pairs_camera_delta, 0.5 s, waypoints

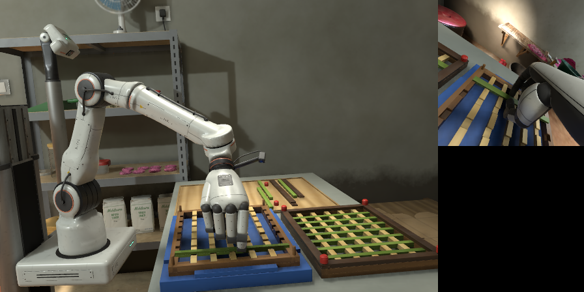R 48 244 816, 9 100 3, 4 3 -100, 0, tips 24 52 155, 26 81 157, 10 64 89, -14 61 79, -31 59 72. Base. Camera 1171, -6 -99 -14

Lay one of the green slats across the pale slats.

position x=+0 y=+7 z=+1 rotation rx=+6.9 ry=-0.4 rz=+0.5 thumb thumb_x=+1 thumb_y=+8 thumb_z=-4 index index_x=+1 index_y=-8 index_z=-4 middle middle_x=+0 middle_y=+0 middle_z=+1 ring ring_x=+0 ring_y=+1 ring_z=+0 little little_x=+1 little_y=+0 little_z=+0 | base forward=+0 left=+0 turn_left=+0.0
